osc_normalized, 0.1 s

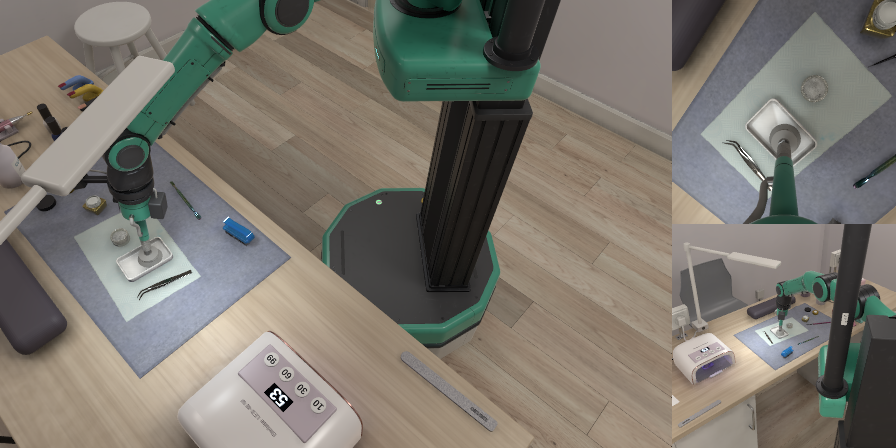R 581 372 6, 11 8 -99, -2 -100 -9, 40. Camera 237 925 812, -1 -62 -79, -100 1 0

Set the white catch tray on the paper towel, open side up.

[0.001, -0.001, 0.062, -0.002, -0.009, 0.000, -1.00]
